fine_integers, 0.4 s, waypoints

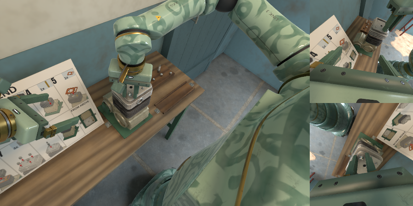R 416 -7 1011, 0 0 -100, 74 67 0, 23. L 490 185 1023, 15 -80 -58, -98 -19 1, 110. Base. Camera 177 209 1457, 30 -47 -83, -69 -71 15
41609,-676,101053,-12720,-28715,-22,2332,48956,18481,102327,18370,-14992,9292,10988,0,0,0

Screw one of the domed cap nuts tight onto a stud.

41670,-681,101029,1640,-31360,-8,2332,48946,18462,102309,18397,-14994,9298,11000,44,-36,7
